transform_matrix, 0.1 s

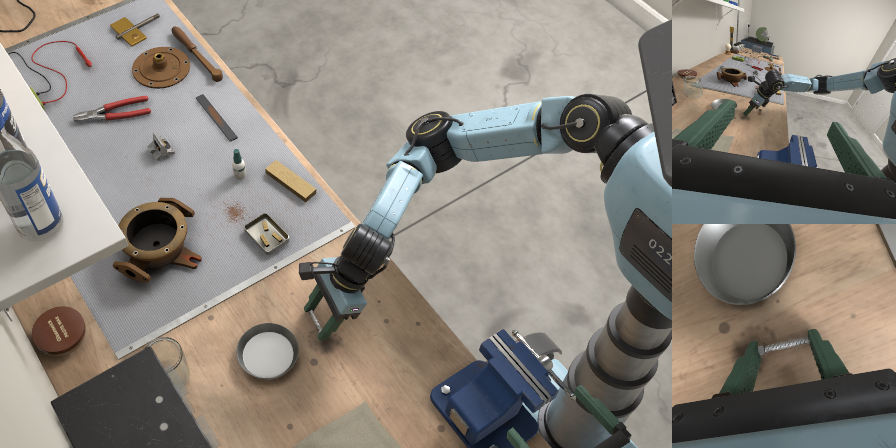R 524 -347 16, 46 -7 -89, -17 -99 -1, 56. L 427 101 317, -5 -99 -12, -100 5 2, 110. Camera 927 305 1416, -32 -48 -82, -83 56 0
right matrix: 0.872 -0.171 0.458 0.524 -0.154 -0.985 -0.074 -0.347 0.464 -0.006 -0.886 0.016; gripper: 0.056
left matrix: 0.014 -0.999 -0.052 0.427 -0.123 0.050 -0.991 0.101 0.992 0.020 -0.122 0.317; gripper: 0.110

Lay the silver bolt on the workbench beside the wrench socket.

right matrix: 0.876 -0.171 0.450 0.524 -0.153 -0.985 -0.076 -0.347 0.457 -0.003 -0.890 0.014; gripper: 0.074
left matrix: 0.014 -0.999 -0.052 0.428 -0.123 0.050 -0.991 0.101 0.992 0.020 -0.122 0.317
